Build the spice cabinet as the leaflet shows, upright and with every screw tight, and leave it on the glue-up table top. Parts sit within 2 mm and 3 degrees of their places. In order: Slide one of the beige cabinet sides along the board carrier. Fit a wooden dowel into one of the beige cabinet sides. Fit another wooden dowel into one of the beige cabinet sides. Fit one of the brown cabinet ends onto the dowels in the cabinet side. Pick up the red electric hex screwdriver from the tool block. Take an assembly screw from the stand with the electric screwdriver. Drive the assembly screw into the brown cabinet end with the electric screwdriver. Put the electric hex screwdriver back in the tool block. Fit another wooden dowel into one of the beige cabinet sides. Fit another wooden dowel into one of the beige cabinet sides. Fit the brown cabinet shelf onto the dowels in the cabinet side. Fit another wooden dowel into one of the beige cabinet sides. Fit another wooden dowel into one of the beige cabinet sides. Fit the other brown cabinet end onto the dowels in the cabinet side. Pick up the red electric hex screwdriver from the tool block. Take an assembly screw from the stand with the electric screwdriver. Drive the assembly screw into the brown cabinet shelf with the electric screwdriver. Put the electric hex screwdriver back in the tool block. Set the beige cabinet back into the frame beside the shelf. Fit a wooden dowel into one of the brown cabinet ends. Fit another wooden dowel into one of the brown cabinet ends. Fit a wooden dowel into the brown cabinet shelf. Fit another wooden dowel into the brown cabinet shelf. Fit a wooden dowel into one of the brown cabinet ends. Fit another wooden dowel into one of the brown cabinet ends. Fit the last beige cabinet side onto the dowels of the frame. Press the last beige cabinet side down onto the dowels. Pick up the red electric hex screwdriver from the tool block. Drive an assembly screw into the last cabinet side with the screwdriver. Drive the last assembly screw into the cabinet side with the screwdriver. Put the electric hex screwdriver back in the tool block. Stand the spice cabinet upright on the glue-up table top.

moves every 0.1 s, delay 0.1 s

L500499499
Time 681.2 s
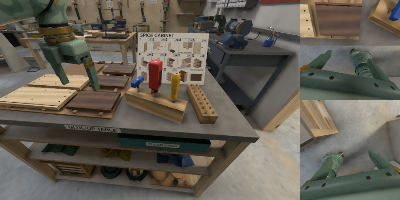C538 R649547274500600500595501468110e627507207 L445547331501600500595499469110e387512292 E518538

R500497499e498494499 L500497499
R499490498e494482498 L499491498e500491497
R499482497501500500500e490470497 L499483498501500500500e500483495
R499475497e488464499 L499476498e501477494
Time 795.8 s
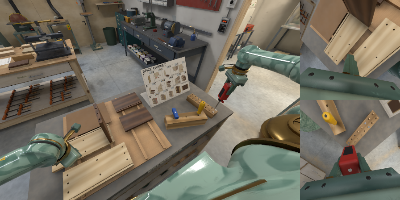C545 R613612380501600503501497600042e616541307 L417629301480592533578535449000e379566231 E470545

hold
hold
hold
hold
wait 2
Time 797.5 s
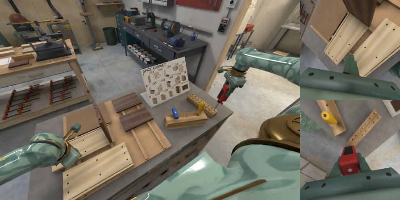C545 R613616380501600501502499600042e615542308 L418629301480592533578535449000e379566231 E470545

R500504499
R500503499
R500503499
hold
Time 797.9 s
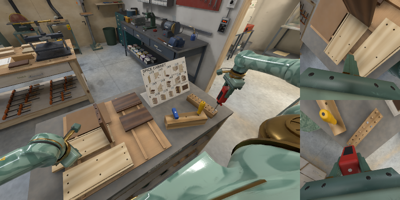C545 R613618380501600501501499600042e615543309 L418629301480592533578535449000e379566231 E470545

R500501500
R500501500
hold
R500499499
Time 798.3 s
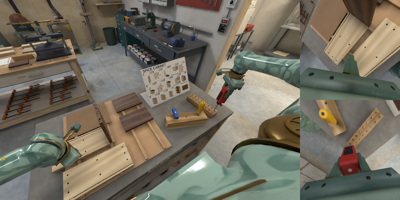C545 R613618380501600501502499600042e615543309 L418629301480592533578535449000e379566232 E470545

R500497499
R500494500
R500489500 L500499499
R499483499
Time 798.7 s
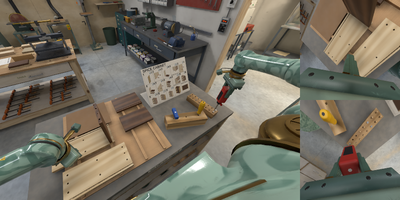C545 R613617380501600501502499600042e615542308 L417629301480592533578535449000e379566231 E470545

R499478499
R500477499
R500478499
R500481499
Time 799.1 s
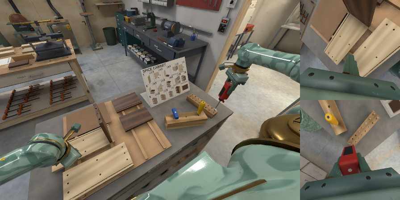C545 R613609380501600501502499600042e616541307 L418629301480592533578535449000e379566231 E470545

R499486500
R499492500
hold
hold
